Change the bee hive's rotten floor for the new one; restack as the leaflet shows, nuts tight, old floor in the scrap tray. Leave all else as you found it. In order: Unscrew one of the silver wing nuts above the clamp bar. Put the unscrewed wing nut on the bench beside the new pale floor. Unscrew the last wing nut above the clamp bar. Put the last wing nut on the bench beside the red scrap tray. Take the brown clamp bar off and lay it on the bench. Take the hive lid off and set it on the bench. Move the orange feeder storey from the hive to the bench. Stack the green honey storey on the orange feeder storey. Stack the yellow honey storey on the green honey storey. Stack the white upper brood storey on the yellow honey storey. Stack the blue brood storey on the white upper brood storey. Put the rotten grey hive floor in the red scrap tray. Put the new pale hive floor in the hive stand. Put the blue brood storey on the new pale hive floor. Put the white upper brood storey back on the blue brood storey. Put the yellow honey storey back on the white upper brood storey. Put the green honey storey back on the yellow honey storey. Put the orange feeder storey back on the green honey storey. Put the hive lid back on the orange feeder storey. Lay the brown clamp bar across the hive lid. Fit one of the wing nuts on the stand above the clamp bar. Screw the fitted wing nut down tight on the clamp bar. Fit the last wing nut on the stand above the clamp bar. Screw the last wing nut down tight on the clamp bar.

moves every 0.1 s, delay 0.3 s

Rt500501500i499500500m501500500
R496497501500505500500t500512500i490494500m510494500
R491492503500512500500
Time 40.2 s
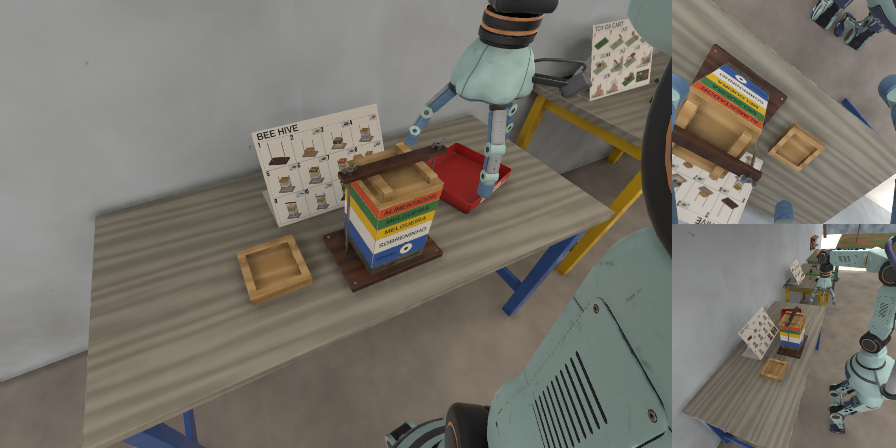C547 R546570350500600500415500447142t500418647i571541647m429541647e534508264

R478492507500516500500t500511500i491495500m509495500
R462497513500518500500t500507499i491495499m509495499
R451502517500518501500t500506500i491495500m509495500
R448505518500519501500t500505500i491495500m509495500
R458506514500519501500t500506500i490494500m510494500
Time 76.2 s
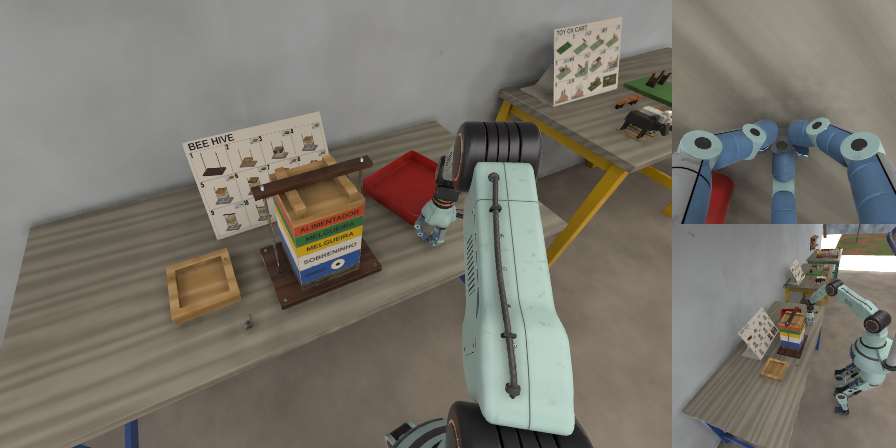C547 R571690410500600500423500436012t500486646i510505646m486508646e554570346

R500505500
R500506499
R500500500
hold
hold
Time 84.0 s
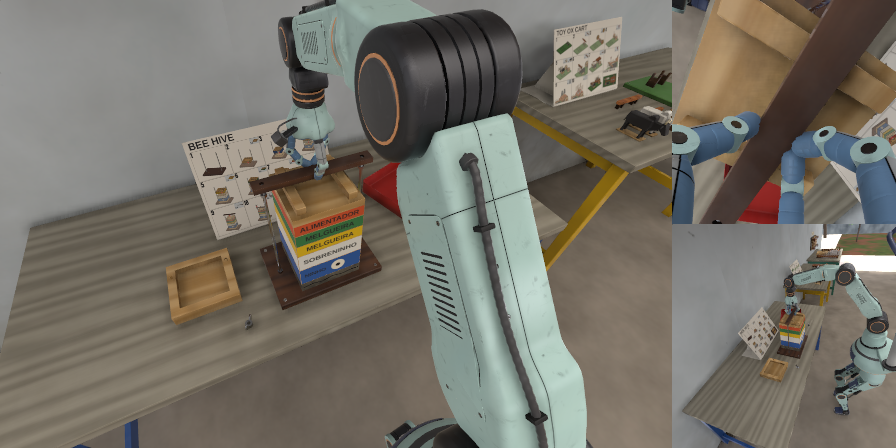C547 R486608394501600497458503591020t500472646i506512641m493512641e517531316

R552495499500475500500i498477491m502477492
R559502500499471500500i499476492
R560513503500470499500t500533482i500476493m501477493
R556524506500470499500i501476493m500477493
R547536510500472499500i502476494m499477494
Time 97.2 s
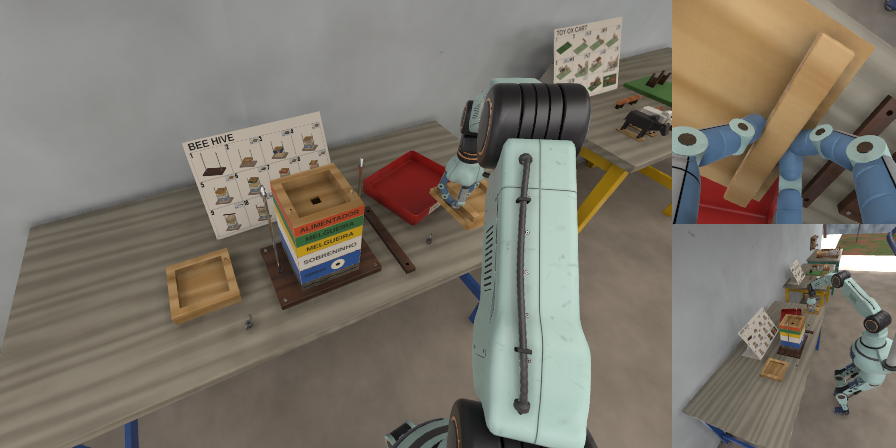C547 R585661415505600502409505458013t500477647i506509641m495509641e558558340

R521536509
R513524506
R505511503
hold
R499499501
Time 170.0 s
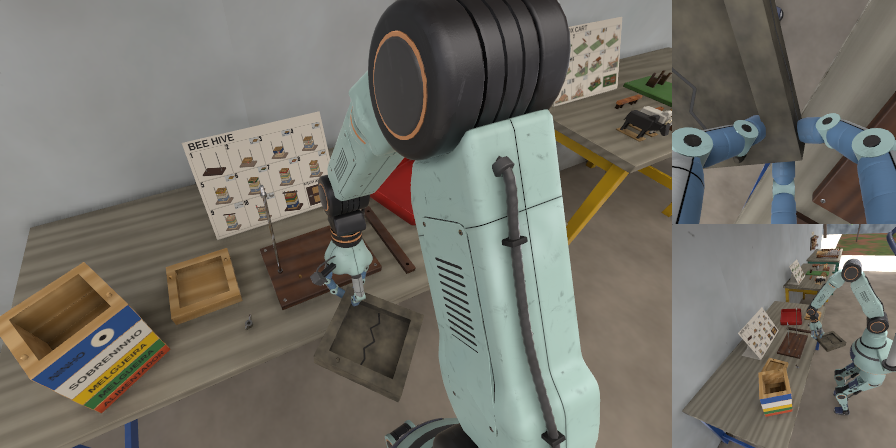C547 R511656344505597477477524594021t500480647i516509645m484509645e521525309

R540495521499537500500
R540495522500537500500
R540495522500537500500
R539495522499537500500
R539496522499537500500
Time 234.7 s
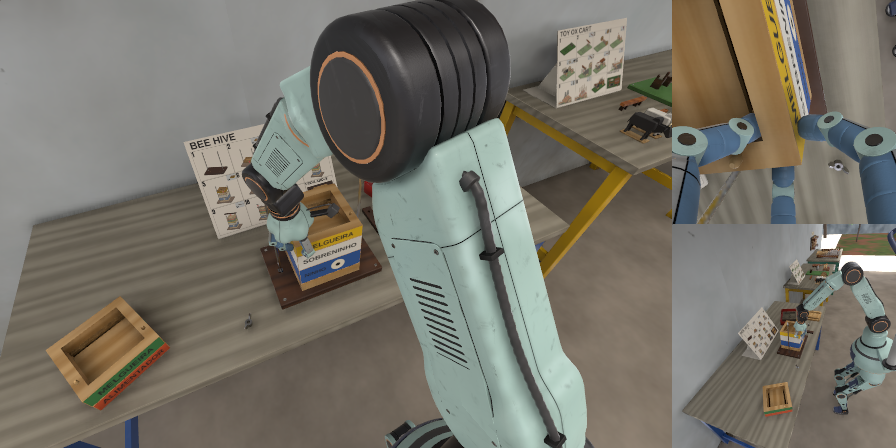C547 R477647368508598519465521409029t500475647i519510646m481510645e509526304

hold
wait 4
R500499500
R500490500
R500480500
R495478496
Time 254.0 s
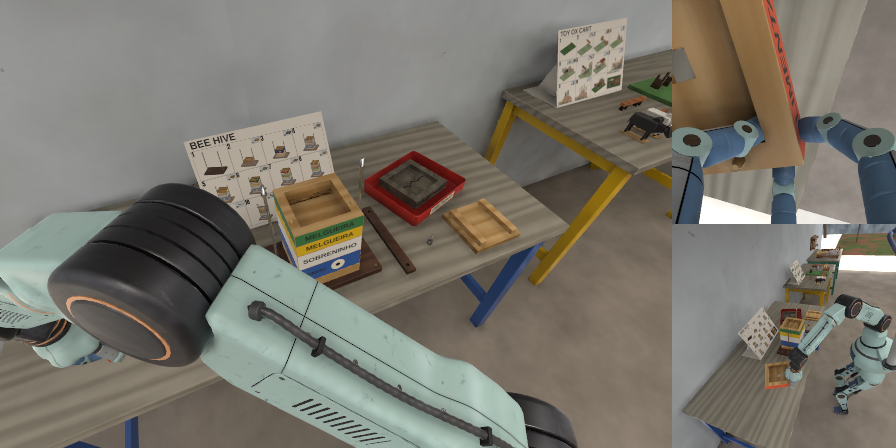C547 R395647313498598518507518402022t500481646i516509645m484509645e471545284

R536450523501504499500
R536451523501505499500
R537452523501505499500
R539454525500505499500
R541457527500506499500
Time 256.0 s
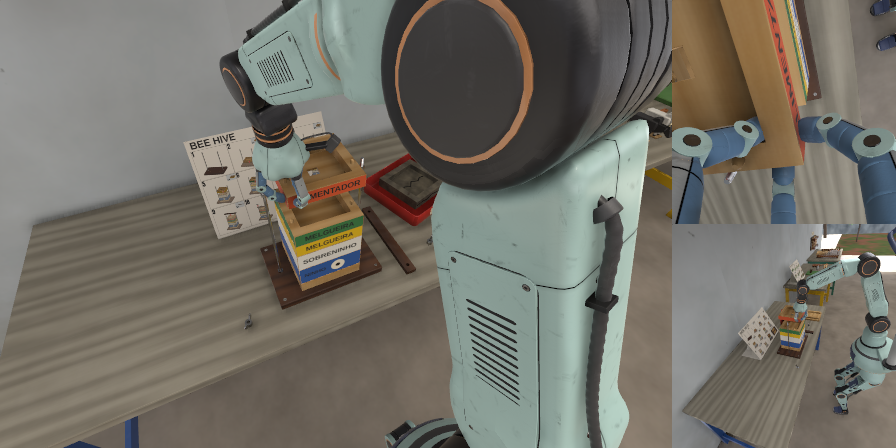C547 R477613368506599516465517408022t500481646i516509645m483509645e519517292

R500505499
hold
hold
R500504500502501501500t500528481i471482479m530481478
R499509499
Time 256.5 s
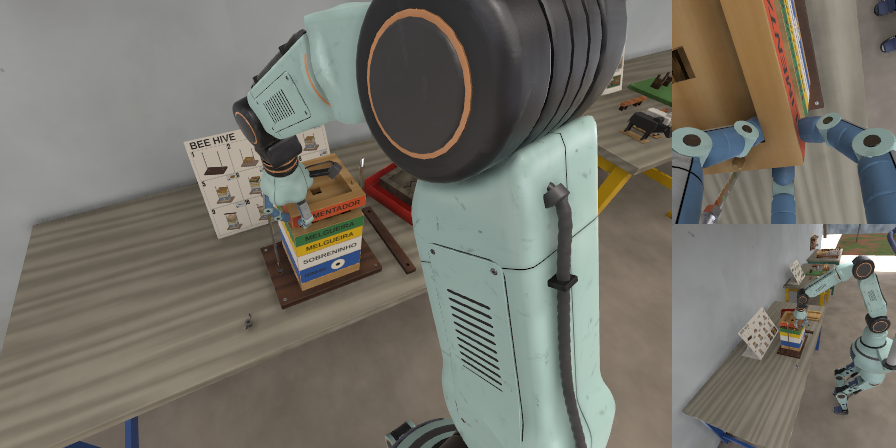C547 R478622368507598516465517408022t500481646i516509645m484509645e517519295

R499509499502501501500
R500508500
R500507500
R500507500
R500507500
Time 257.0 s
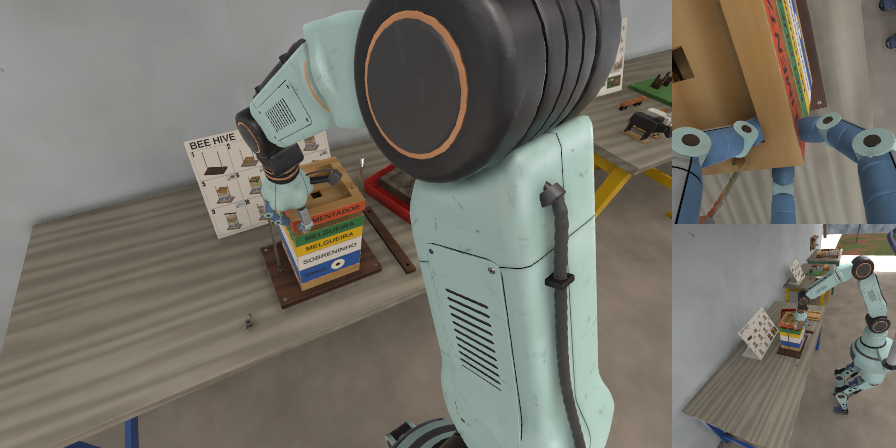C547 R477626368505598518463518409022t500480646i516509645m483509645e516519296

R501507500
R500504500
R500501500
hold
hold
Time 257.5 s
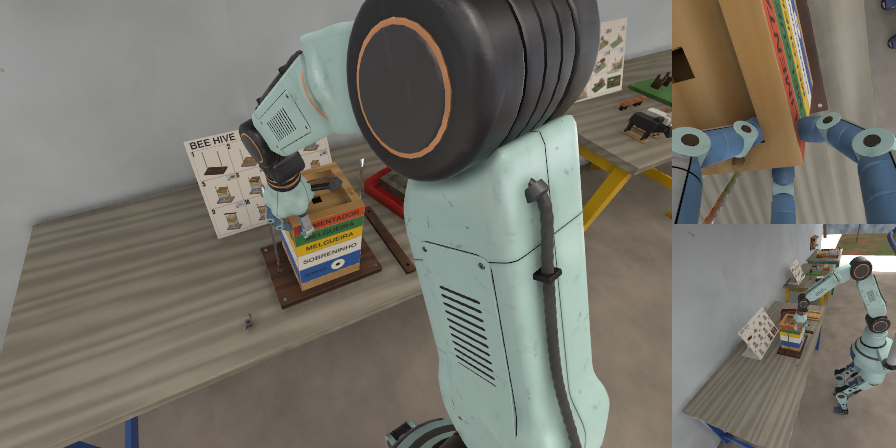C547 R477630368505598518463518409022t500480646i517508645m484509645e515520297

R500499500i471483480m529482479
hold
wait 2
R500500500500500500500t500519490i482489490m519488489
Rt500503499i496498499m504498499
Rt500498500i501501500m499501500
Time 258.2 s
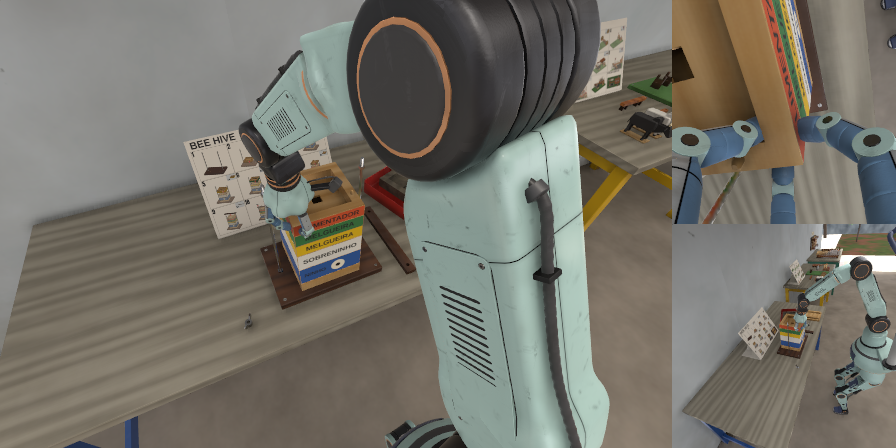C547 R477630368505598518463518409022t500480646i517508645m484508645e515520297

Rt500497500i503502500m497502500
Rt500493499i507504500m493504500
Rt500490500i510506501m490506501
Rt500491500
Rt500496501i505504501m495503501
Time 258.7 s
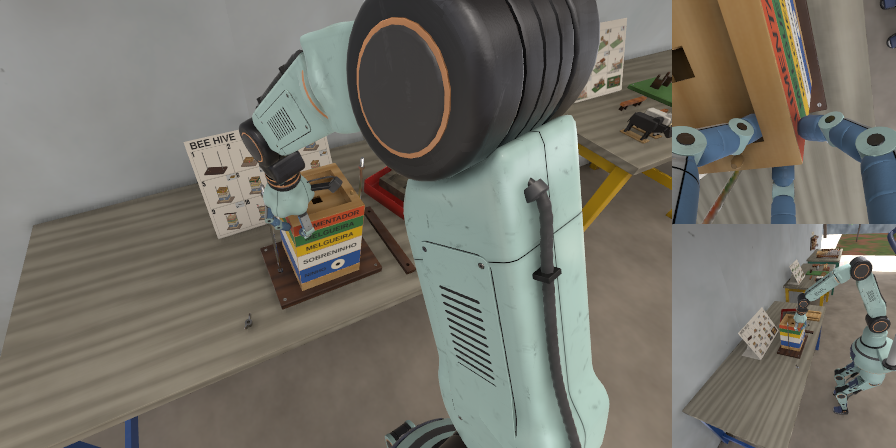C547 R477630368505598517463518409030t500475646i520510645m480511646e515520297

hold
Rm500501500
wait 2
R500490500m499501500
R501479501
R504472501m499500500
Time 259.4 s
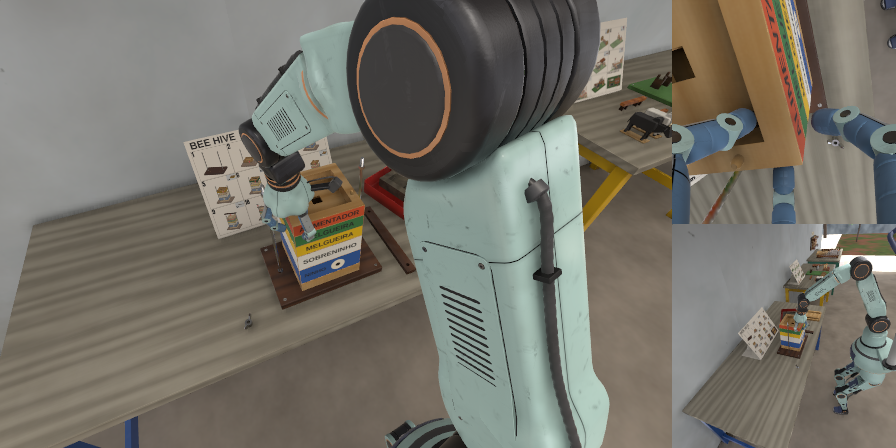C547 R477630368505598518463518409047t500468647i528516646m473516647e515520297

R509471503499501500500
R523473510499505500500
R538478516498508500500
R549486521498509500500
R555494523498510501500
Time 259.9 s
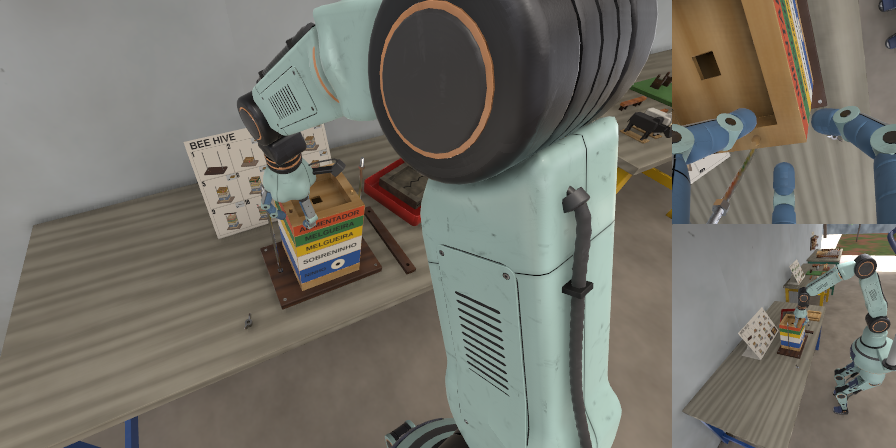C547 R480617370505598517462518409048t500468647i528516646m472516647e520516293

R556501524498510501500
R556505524498510500500
R556510524498510500500
R555515523498510500500
R554520522498509500500
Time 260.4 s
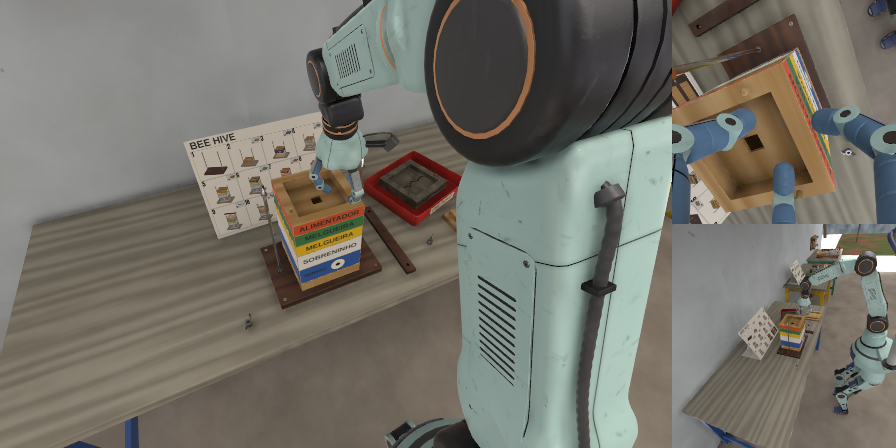C547 R508613381506599512446513417048t500468647i528516646m472516647e527517297

R552524521499508500500
R550530521499508501500
R548534520500507501500
R546537519500506500500
R546538519499507500500
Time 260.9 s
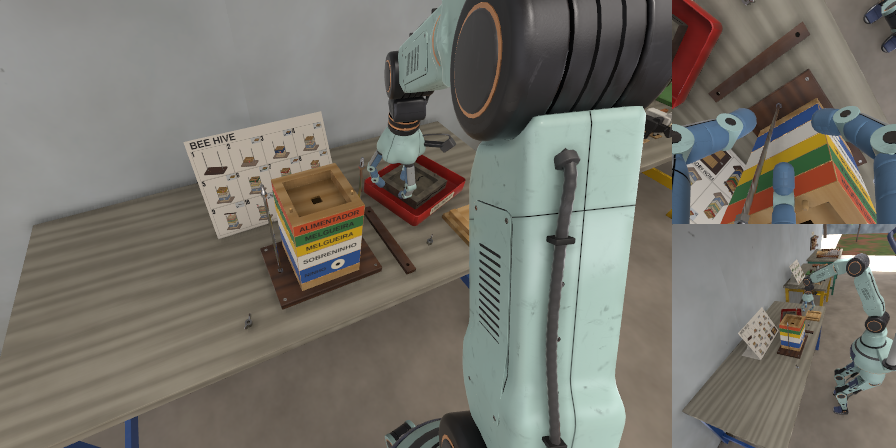C547 R538623393505600507432509427048t500468647i528516646m472516647e535524311

R545538519499508501500
R545538520499509501500
R544538519499510501500
R544539519499510501500
R544539519500509501500
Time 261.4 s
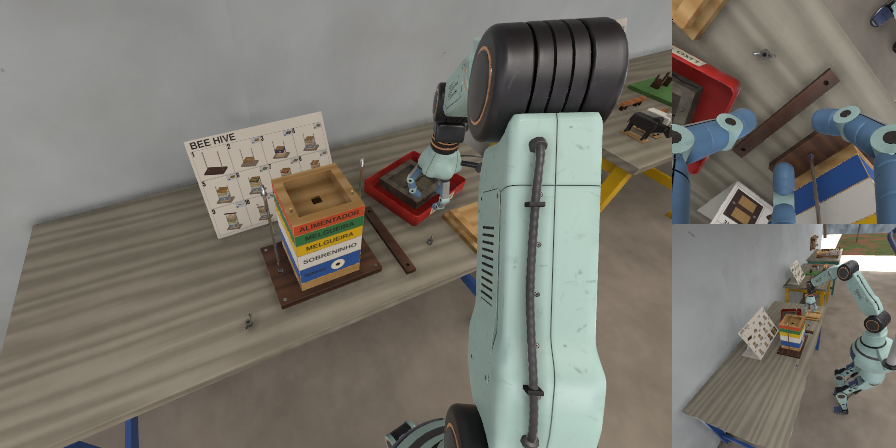C547 R563643403504600504422505437048t500468647i528516646m472516647e547539328

R544539519500509501500
R543538518500509501500
R540537517500508501500
R531532513500507501500
R520524509500505500500
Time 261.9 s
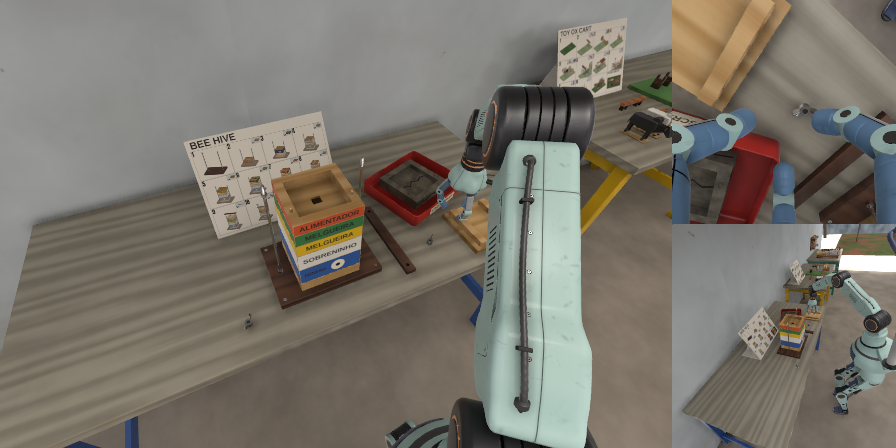C547 R588664413501600501412501452048t500468647i528516646m472516647e562562341

R510513505
hold
hold
R499500501
hold
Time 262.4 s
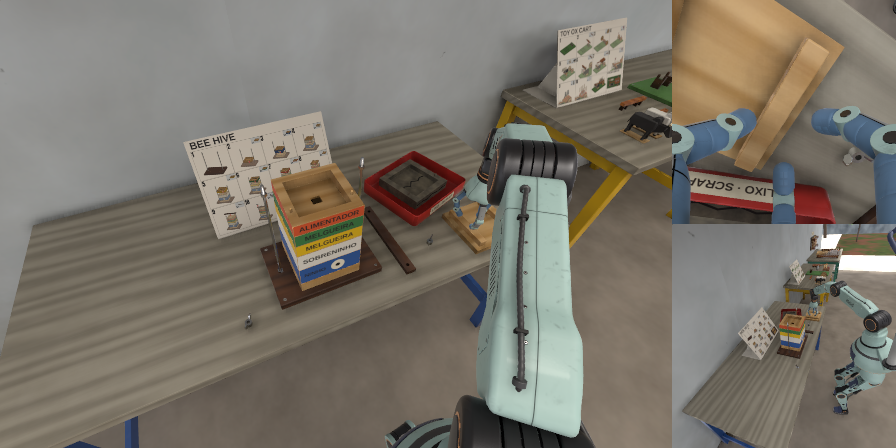C547 R600677418500600500408500460048t500468647i528516646m472516647e569577345

hold
R499511501
R497522503500499501500
R498526503
R500523501
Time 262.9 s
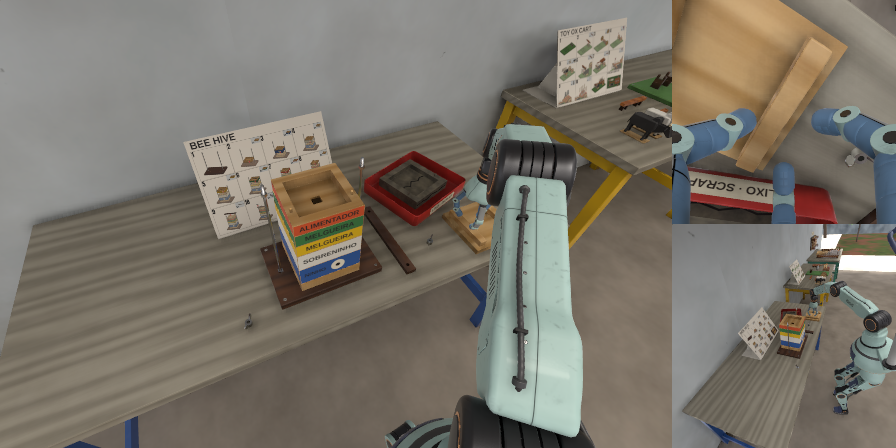C547 R600677418500600500408500460048t500468647i528516646m472516647e569579345

R500514499
R500504500
hold
R500500500
Rt500507500i495497500m505497500
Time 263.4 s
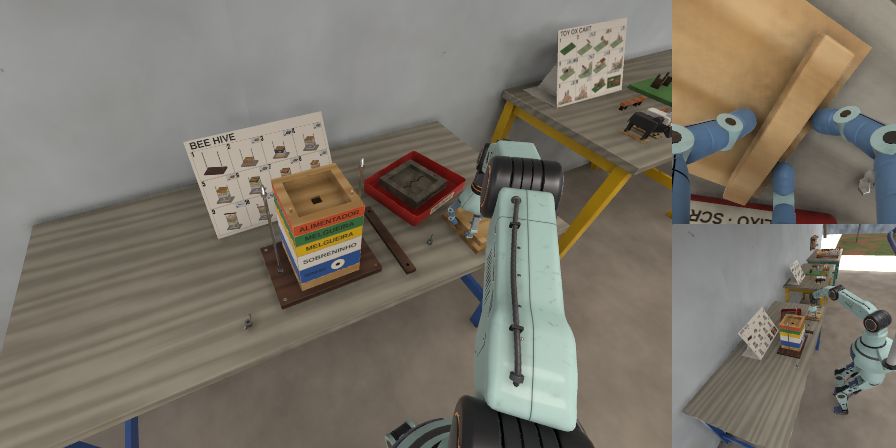C547 R599688419499600500409499459048t500468647i528516646m472516647e570586347

Rt500513500i490494500m511494500
Rt500513500
Rt500510500i490494500m511494500
Rt500506497i495497497m506496497
Rt500516491i483489489m517488489
Rt500527484i473482479m526482479
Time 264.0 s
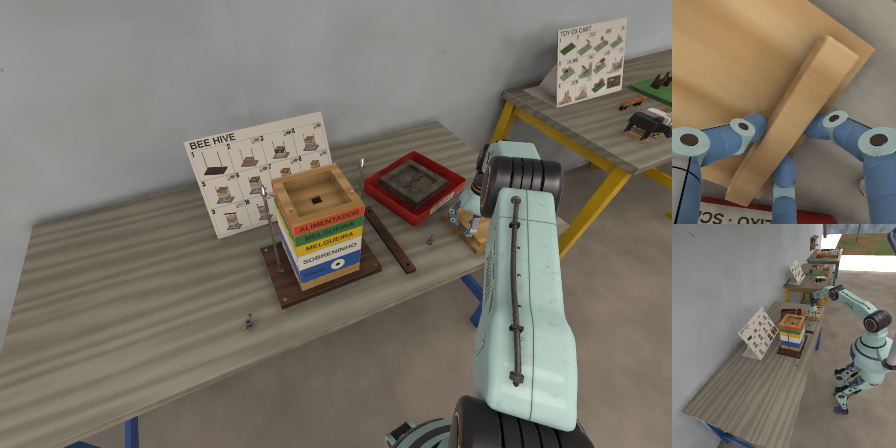C547 R599688419499600500409500459029t500478648i519512647m481512647e570586347

R500500500t500530482i474481479m526481478
Rt500531481i482481485m518481484
Rt500530483i488480489m513480488
R500498500500500499500i489480489m513479488
R499489500501500497500i489479489m512479488
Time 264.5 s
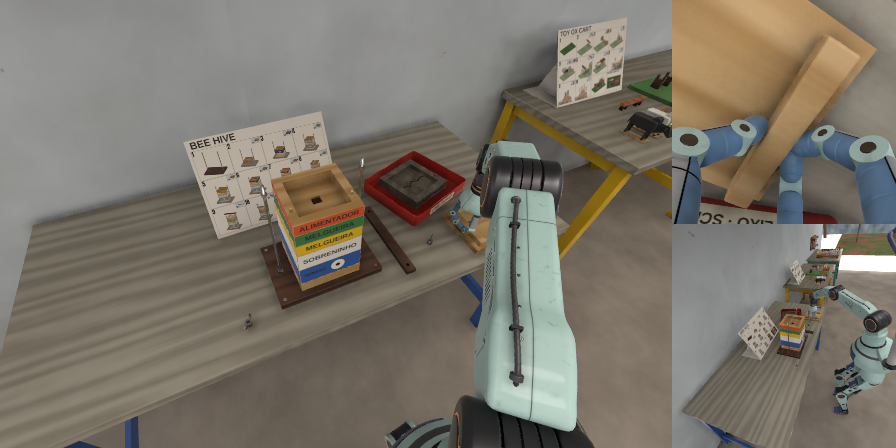C547 R599688419500600500409500459014t500479646i506510640m494510641e570586347

R498478499503500495500
R496470499i482483484m519483483
R491463497501500497500
R481456495
R472450492
R466447490
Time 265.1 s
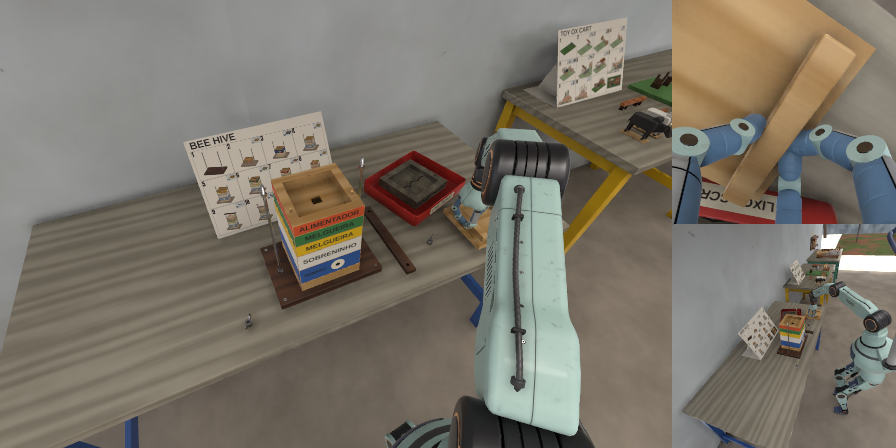C547 R598678418505600503409506459014t500477647i505509641m494509641e566573345

R464447489
R462447490
R461449489
R461450489
R460450489
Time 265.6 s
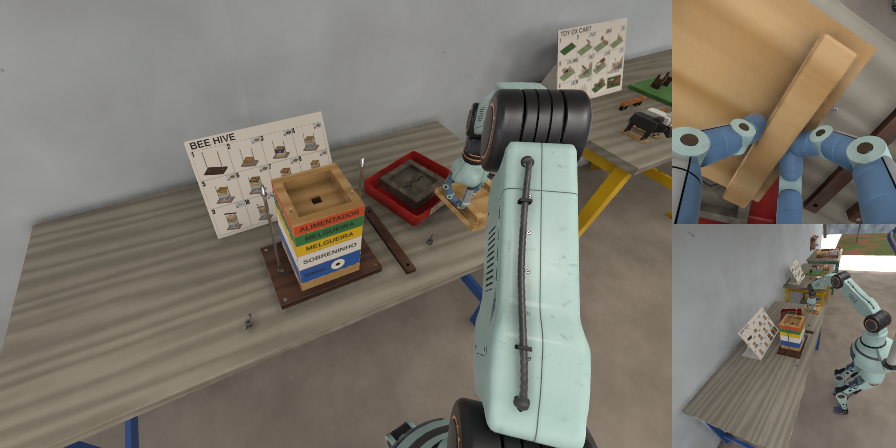C547 R582651414506600503409507459014t500478647i505510641m494510641e554549335

R459451489500500500500
R458452489
R457453488
R456454488
R454456488
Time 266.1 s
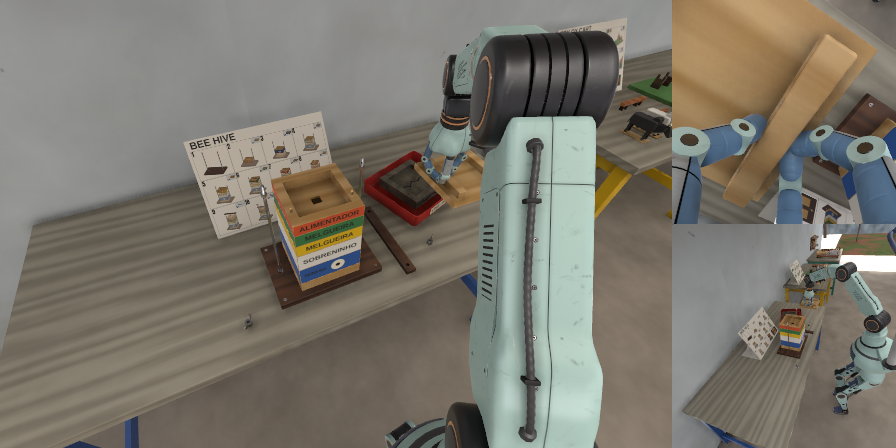C547 R560625408506600504409507459014t500478647i505510641m494510641e542533323

R451460488
R447467487499501500500
R443473486
R441480484
R439487484
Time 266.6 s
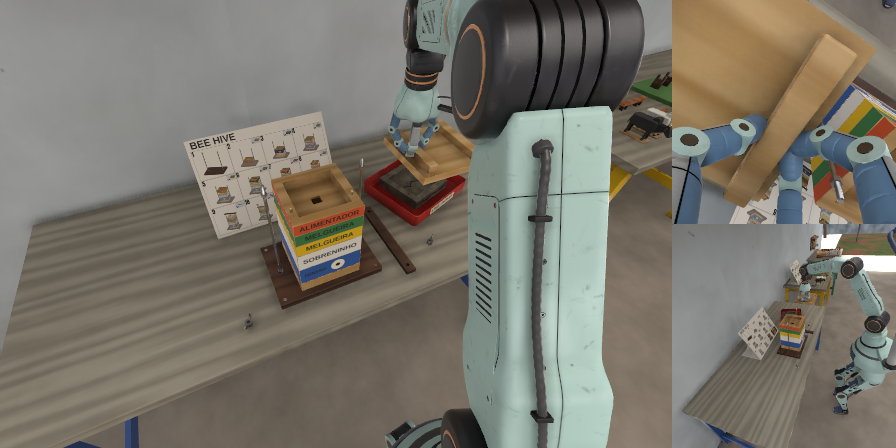C547 R535602402506600503409507459014t500478647i505510641m494510641e532525313

R438493484
R438499484
R438502484
R440503484
R444503485
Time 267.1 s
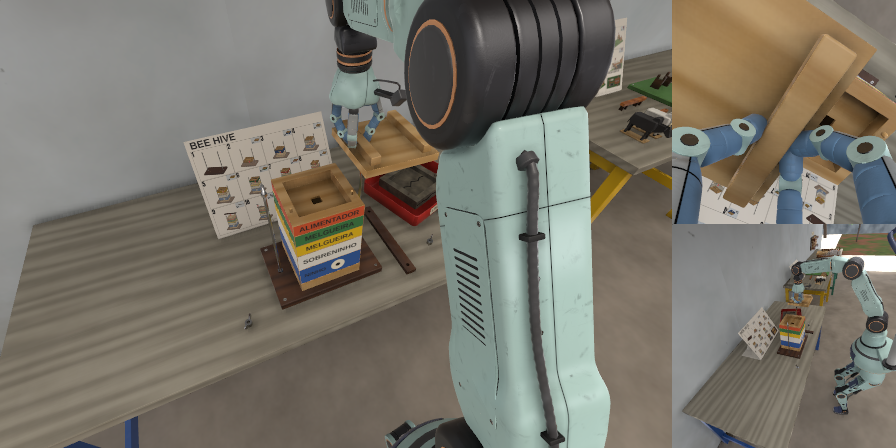C547 R502594393506600503409507460014t500478647i505510641m494510641e522524308

R454505487
R472517493
R489530497
R498534499500501500500
R500529500
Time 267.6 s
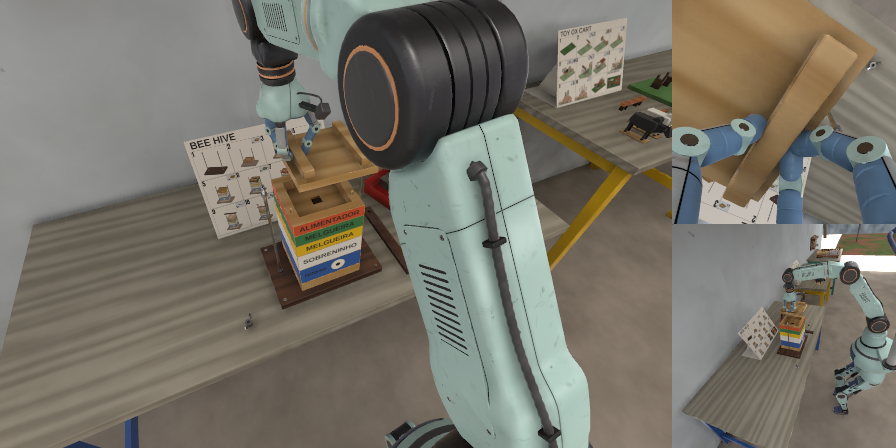C547 R473597386506600503409507460014t500478647i505510641m494510641e512528309

R500517500
hold
hold
R501499500
hold
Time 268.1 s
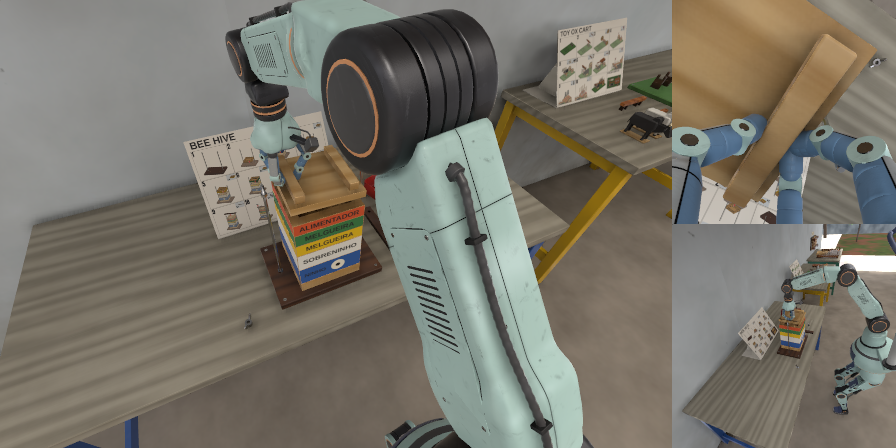C547 R472612385506600502408506461014t500478647i505510641m494510641e511529310

hold
R499505500501499498500
R499510500502499497500
R499510500
R500507500
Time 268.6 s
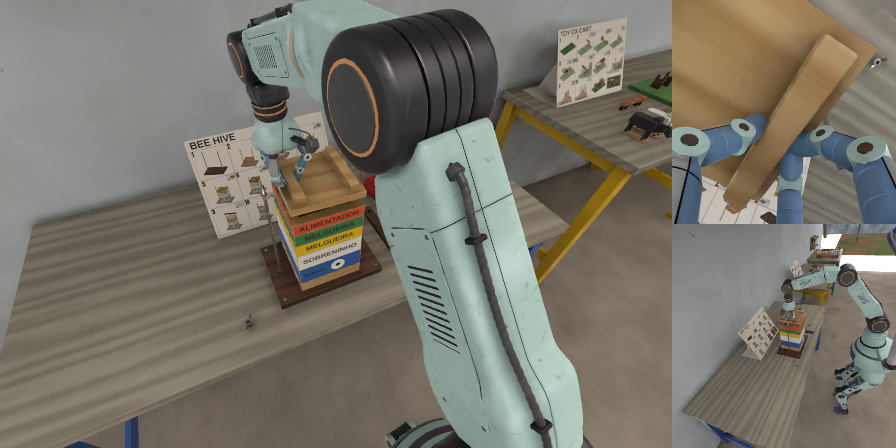C547 R472613386507600503408507460014t500478647i505510641m494510641e510530311

R500506500500500499500
R500506500
R500507500
R501508500
R501505500
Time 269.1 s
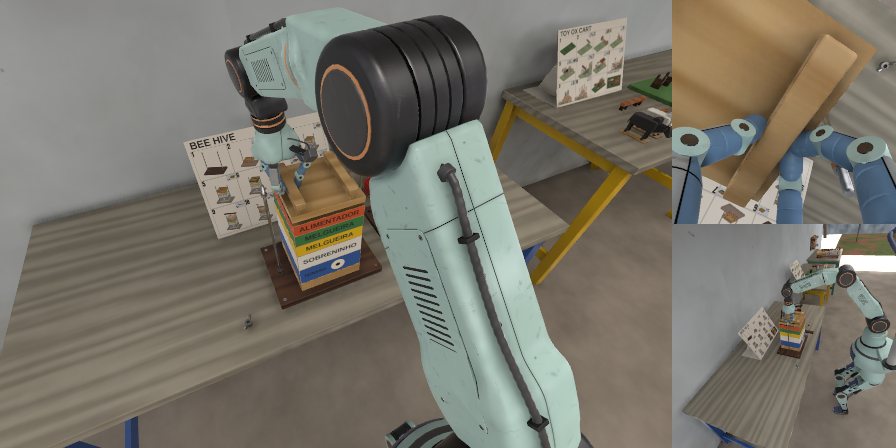C547 R471617386508600504409509460014t500478647i505510641m494510641e509531311

R500501500
Ri483483484
hold
R500499500
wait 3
R500500500500500500500t500527486i484487487m517486486
R500501500t500512495i493494495m507493495
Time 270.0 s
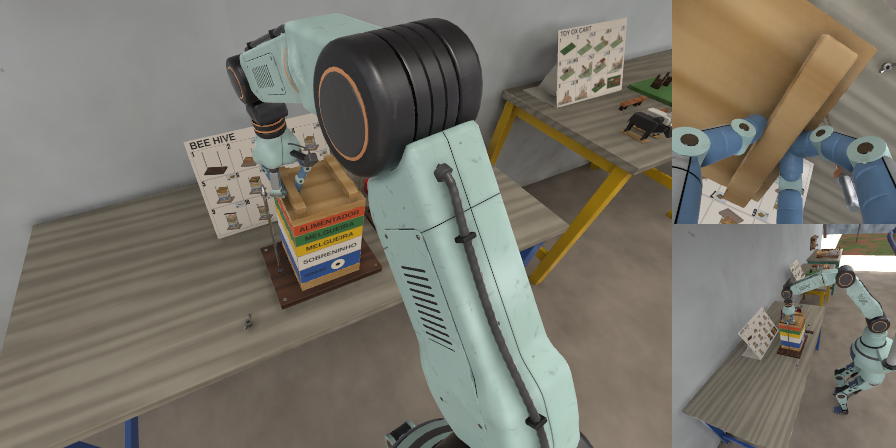C547 R471619386508600504409509460014t500478647i505510641m494510641e509531312

Rt500499500i501500500m499500500
R500502500t500497500i503501500m497501500
Rt500495499i505502500m495502500
Rt500487499i517506503m483507503
Rt500482499i526511505m474511504
Rt500488500i522508505m478508504
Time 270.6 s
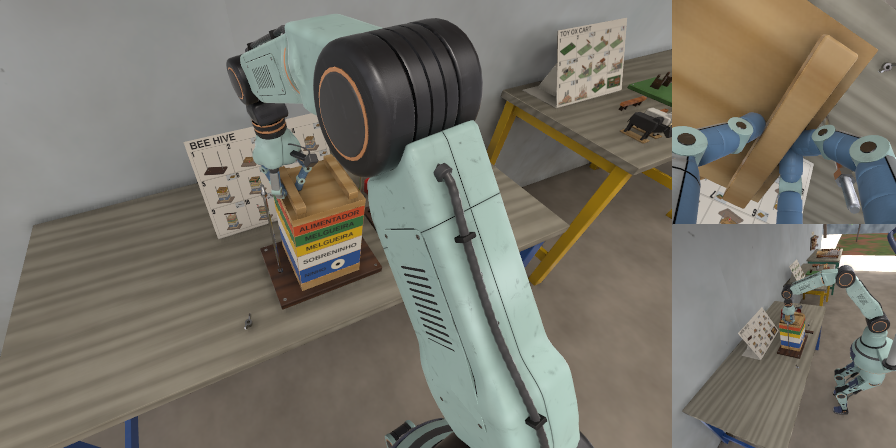C547 R471620386508600504409509460019t500474647i508511641m492511642e509531312

Rt500496500i516505503m483505503
Ri511503502m489503502
Ri510503502m491502502
Ri510503502m492502502
Ri509503502m493502502
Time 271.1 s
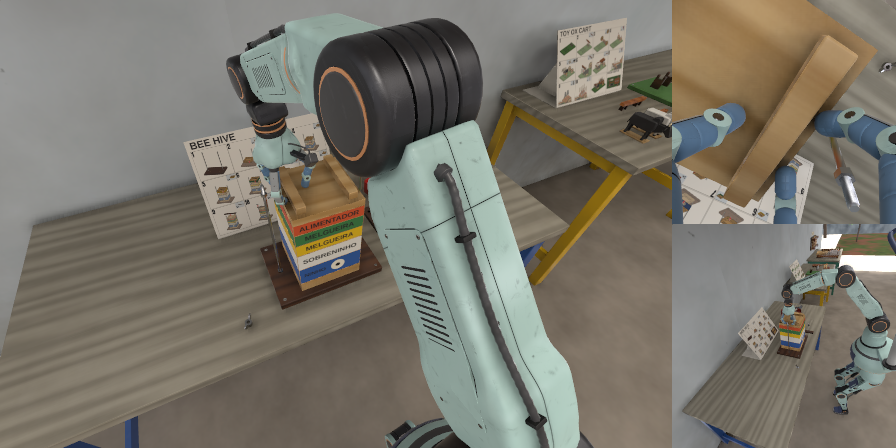C547 R471619386508600504409509460058t500460647i530518645m469519645e509531312

Ri508503502
R500503500m495503501
hold
R500502500
R500494500m497502501
R501483500m499501501
R509477504i498500500m503499500
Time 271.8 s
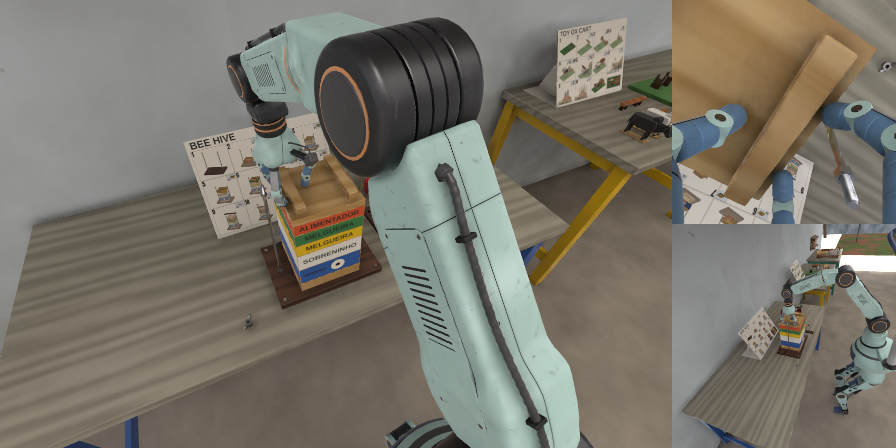C547 R471619386508600504409509460066t500460647i535519647m463520647e509531312

R521479509i495498499m505498499
R535481516i494498499
R546483520
R553485523500500501500
R555487524
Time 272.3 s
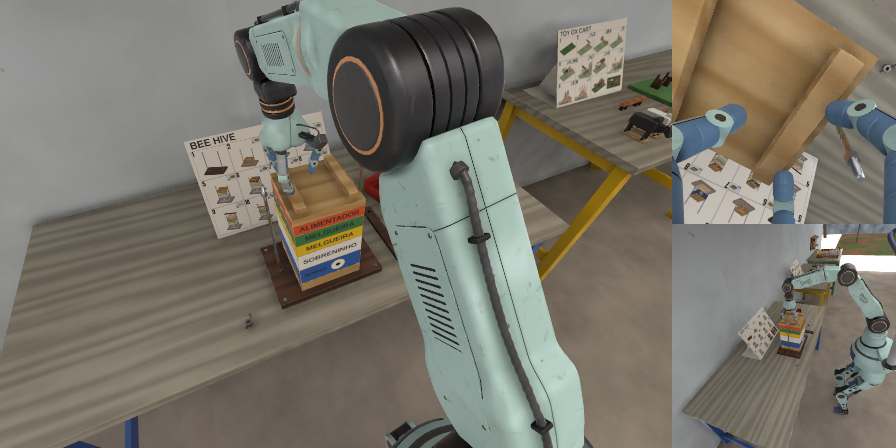C547 R480609390508600504409509460065t500460647i536520647m465520647e514529311

R557491525
R556497525499500500500
R553508524499500501500
R548522521499500501500
R540537517500500501500
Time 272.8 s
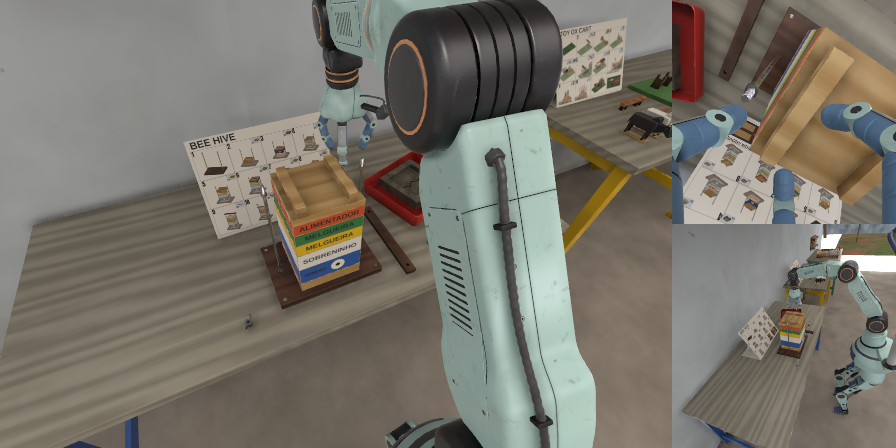C547 R510603403506600503409507460063t500460647i534520647m465520647e525529316

R531549513500500502500
R522557509
R516560506500500501500
R513560504500500501500
R511561503500500501500
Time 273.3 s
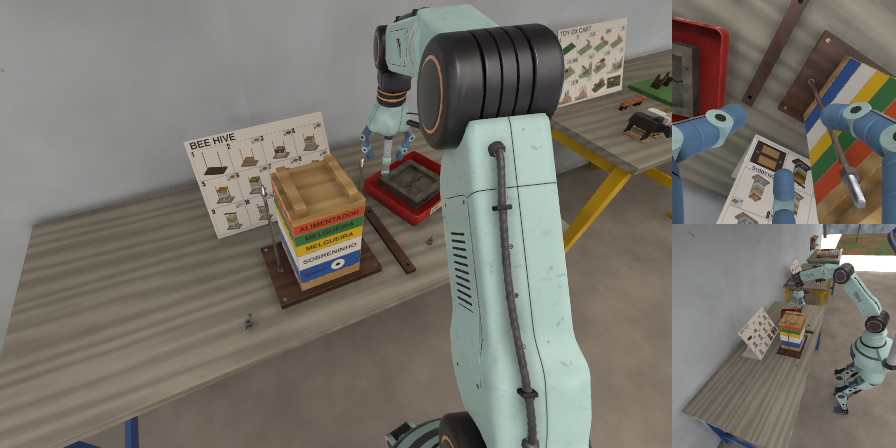C547 R530624411503600501409503460063t500460647i534520647m465520647e532537326

R508562503500500501500
R506562502500500501500
R505560501
R504558500
R502549500
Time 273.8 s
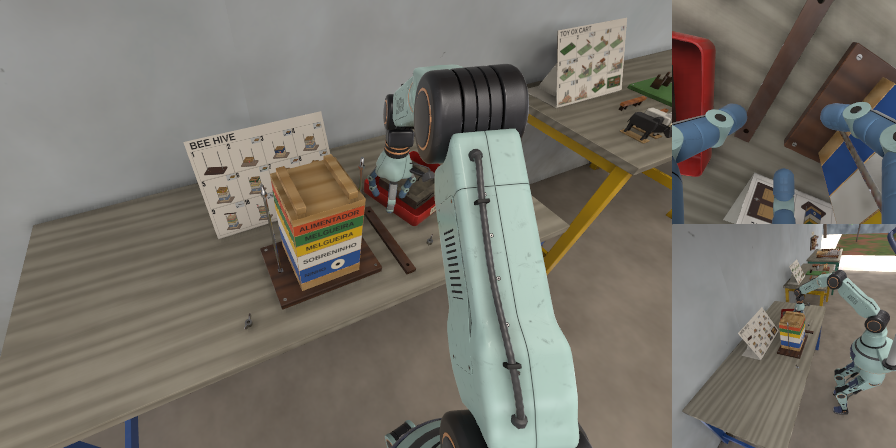C547 R536658412501600500409500460063t500460647i534520647m466520647e535551337

R501536501
R500520500500500501500
hold
R500501500
hold
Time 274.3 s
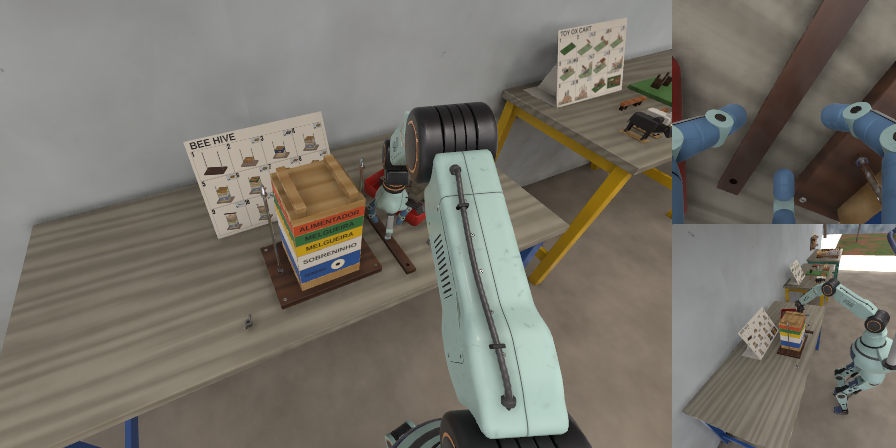C547 R537681412500600500409500460063t500460647i534520647m466520647e535564344

hold
R500509500
R500520500501500499500
R500525500
R500524500
R500515500
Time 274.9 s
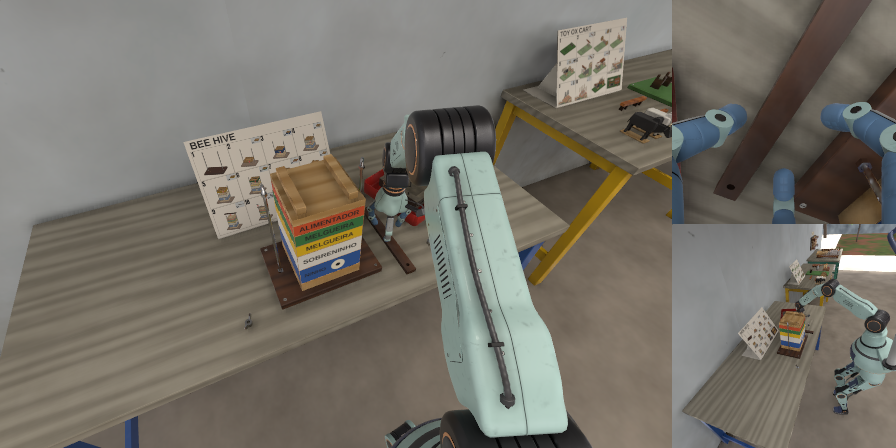C547 R537684413500600500408500460063t500460647i534520647m466520647e535567346

R500505500
hold
hold
Rt500504500i497498500m503498500
Rt500512500i490494500m511494500
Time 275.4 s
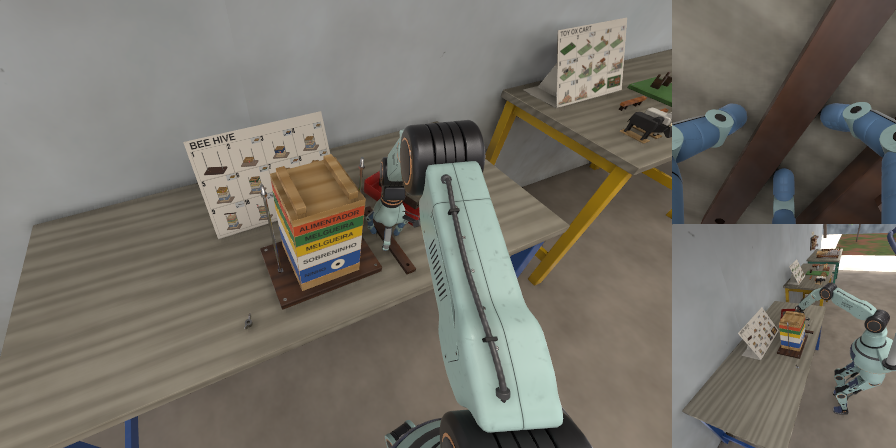C547 R537692413501600501408501460063t500460647i534520647m466520647e535571347

Rt500512500i490494500
Rt500512500i489494500m511494500
Rt500503499i494497499m505497499
Rt500510495i488493494m512492494
Rt500521490i477485486m524485486
Rt500529485i470481479m531481479
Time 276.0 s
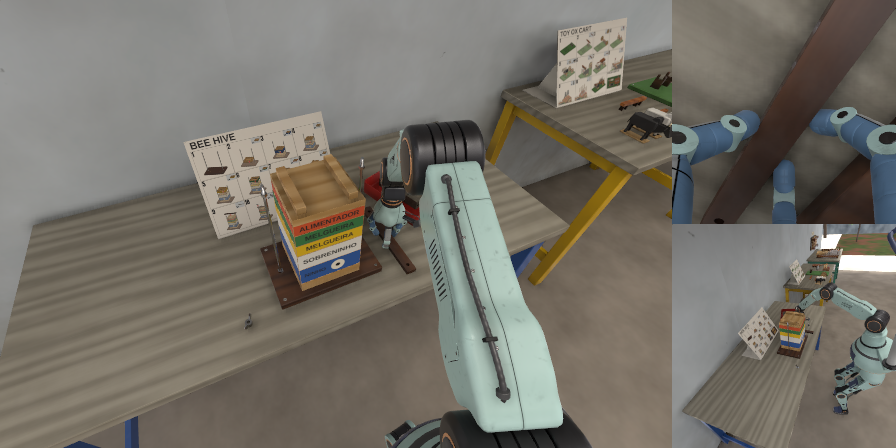C547 R537692413501600501408501460040t500472647i524515647m476515647e535571347

Ri478482484m523482484
Rt500530486i482482486m518482486
Rt500530485i486483488m514483488
R500492500501500498500
R499482500502500496500
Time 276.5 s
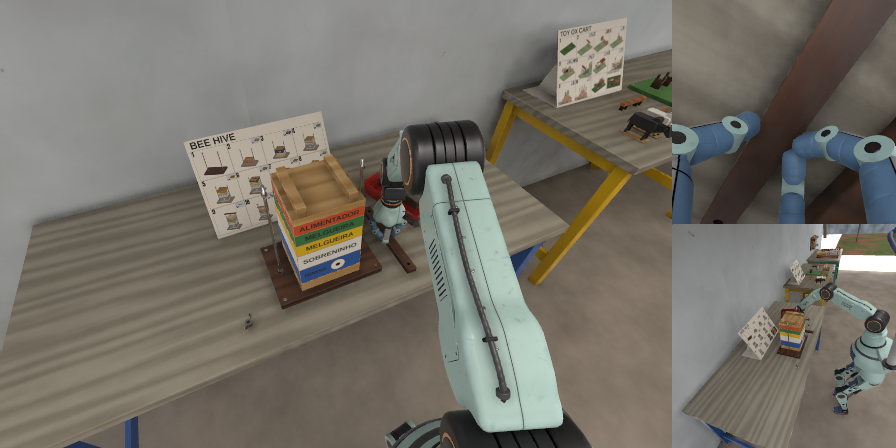C547 R537692412500600501408501460021t500472646i506512639m494512640e535571347

R501471500501503497500
R506464499500507499500
R511455501500511500500
R514448500500515500500i486482487m514482487
R511444498499517500500
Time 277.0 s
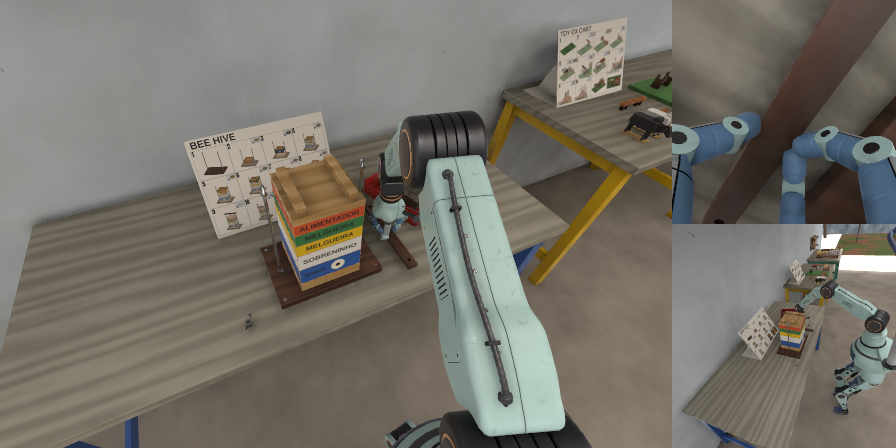C547 R538683412504600502407505463021t500473646i506513640m494513640e535562344

R505442495499517500500
R498441493500517500500
R494442490500516500500
R489443488499516500500
R486445487499517500500
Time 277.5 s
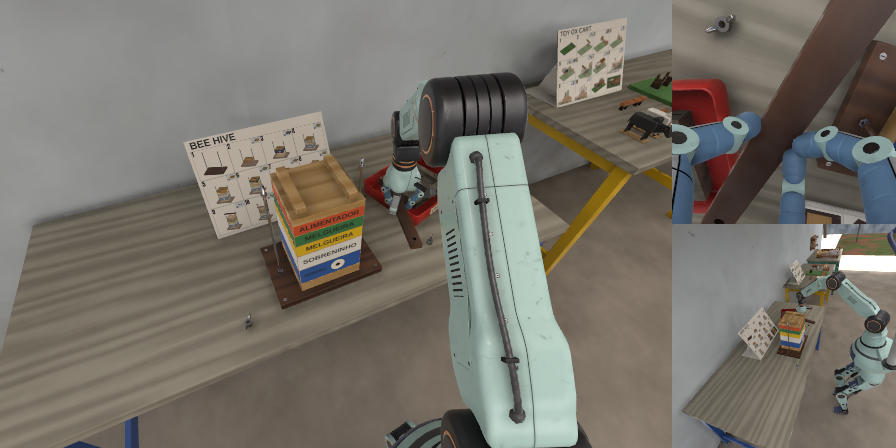C547 R542654411505600501401505491021t500473646i506513640m494513640e536545334

R483445487499517500500
R480446487499517500500i486481486m514481486
R474449487499520500500
R469453487499522500500
R460460488499524501500
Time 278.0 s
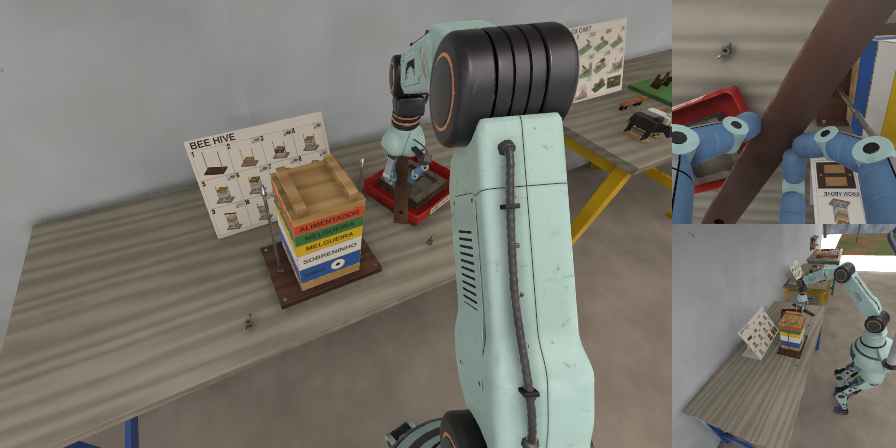C547 R535623405505600500403505522021t500473646i506513640m494513640e533531321

R452470489499527501500
R446481490499529500500
R443490490500529500500
R444499491500527501500
R447505493500525501500
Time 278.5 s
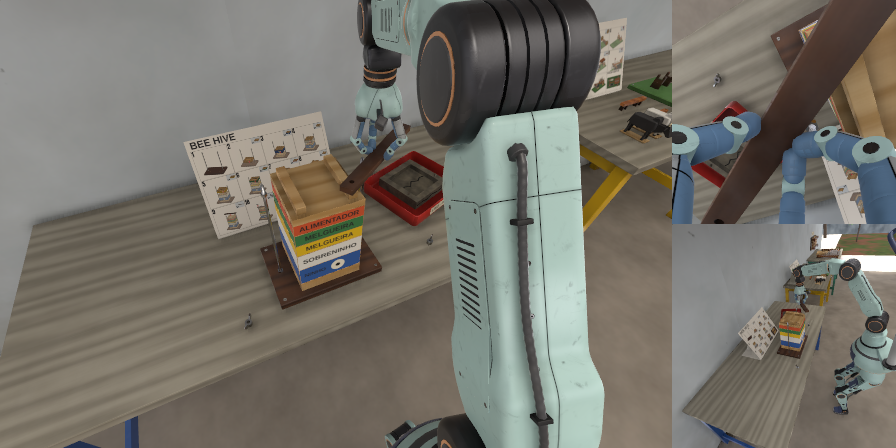C547 R514601398504600497423505563020t500473646i506512640m494512640e526528315

R459513495499520501500
R475518497500513501500
R488514499500506501500
hold
hold
